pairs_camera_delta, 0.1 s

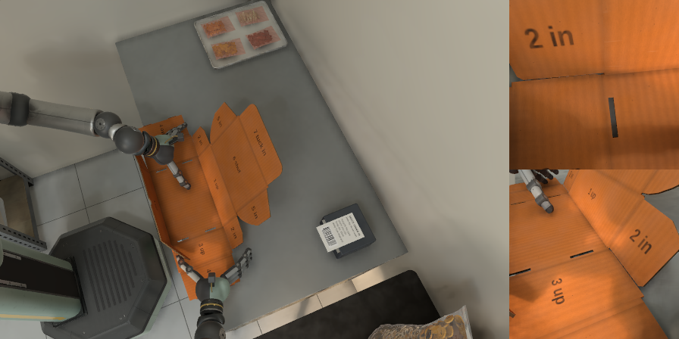R -114 241 1125, -2 -75 66, 100 -3 0, 126, tips 0 -99 128, 23 97 132, 0 97 132, -23 98 132. L -221 -41 1271, 52 17 84, 20 93 -31, 126, tips 0 103 124, 23 -102 129, 0 -102 129, -23 -103 128. Base. Camera 1929, 0 -37 -93

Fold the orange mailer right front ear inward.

R: position x=+13 y=-18 z=+8 rotation rx=-0.5 ry=-1.6 rz=-3.7 grip=-1 thumb thumb_x=+0 thumb_y=+1 thumb_z=+1 index index_x=+0 index_y=+0 index_z=+0 middle middle_x=+0 middle_y=+0 middle_z=+0 ring ring_x=+0 ring_y=+0 ring_z=+0 | L: position x=-4 y=+8 z=+19 rotation rx=+2.5 ry=+0.1 rz=+2.2 thumb thumb_x=+0 thumb_y=-10 thumb_z=+7 index index_x=+0 index_y=+0 index_z=+0 middle middle_x=+0 middle_y=+0 middle_z=+0 ring ring_x=+0 ring_y=+11 ring_z=+7 | base forward=+0 left=+0 turn_left=+0.0
